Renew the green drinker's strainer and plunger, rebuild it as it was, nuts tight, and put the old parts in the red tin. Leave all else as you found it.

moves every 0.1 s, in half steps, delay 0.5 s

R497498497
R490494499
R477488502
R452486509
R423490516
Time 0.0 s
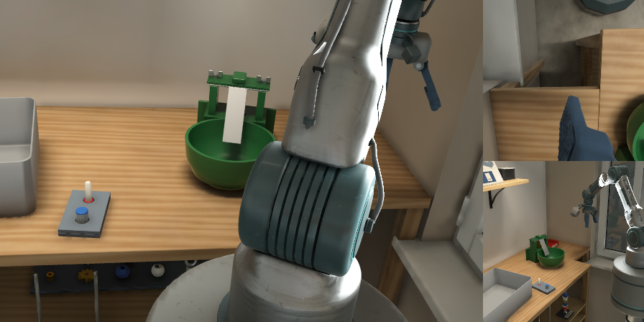C530 R582619519500600499401500515090e550509442

R402494522500498500500
R395496524500496500460
R393498524502496501460
R393500524502498501465
R393502524502498501500
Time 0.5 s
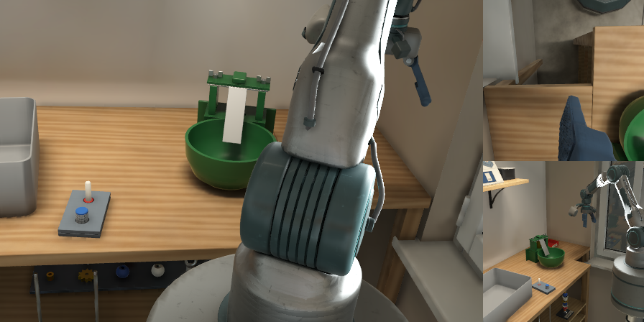C530 R575617520500600499401500515090e548508441

R394504522502496501500
R394504522500496503500
R394506522500496503500
R395506524502496501500
R394504522502496501500
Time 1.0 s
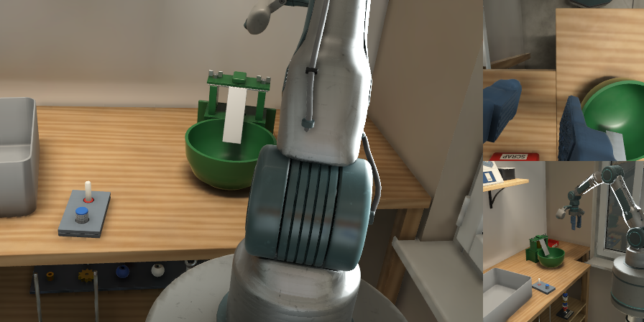C530 R550617526501600499401501512041e536508444

R394504522500496503500
R395504524
R398504523502498501500
R404504520502498501500
R423502516
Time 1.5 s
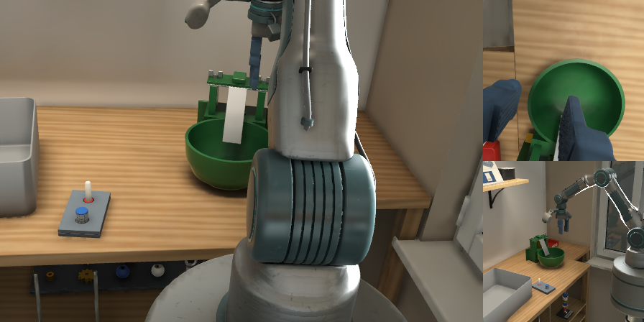C530 R518619534501600500400501509041e524511449

R450500510
R476498503
R493498499
hold
hold
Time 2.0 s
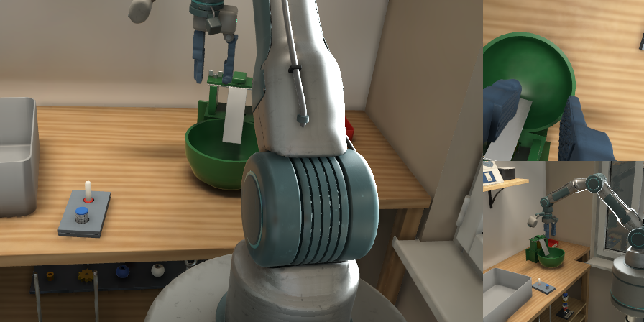C530 R491621541501600500400501507041e511518455

hold
hold
R503496497
R504494495
R504494495
hold
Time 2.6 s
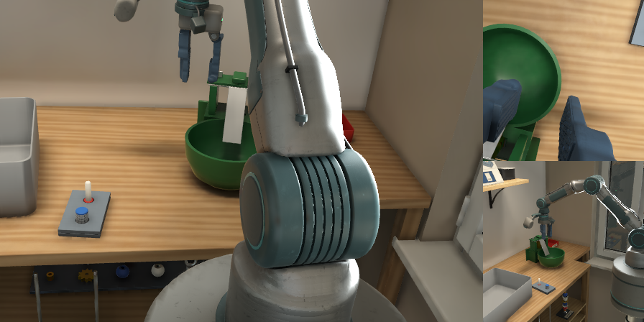C530 R486622542500600500400500507041e508521457

R503496497
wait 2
B505497500
B515490500
B527482500
B538476500
B545471500
B550468501
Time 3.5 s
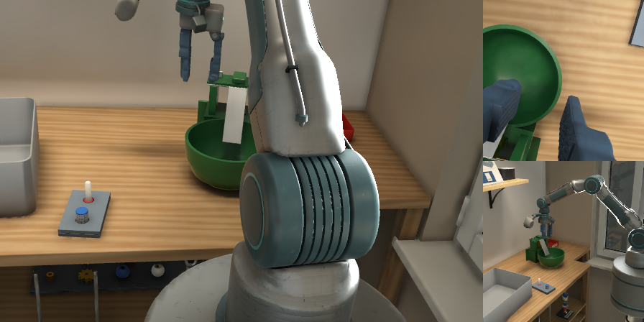C530 R486621542500600500400500507041e508520456

B552467501
B551467500
B546470500
B539474500
B531480500
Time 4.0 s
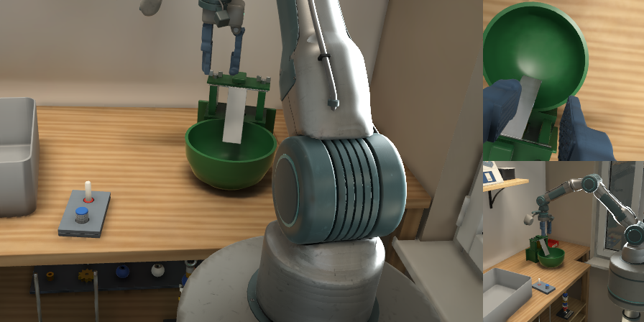C530 R499621556500600500400500507041e521521471

B520487500
hold
hold
hold
hold
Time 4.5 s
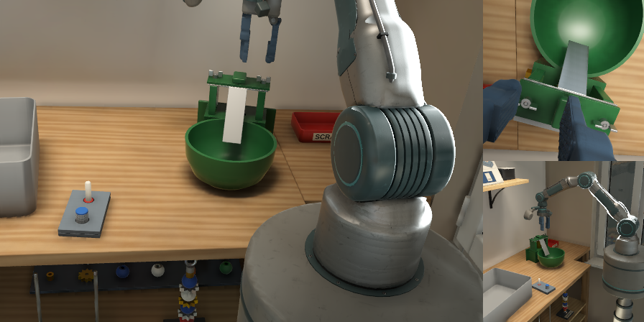C530 R518621579500600500400500507041e541520493

hold
hold
hold
hold
R504510501
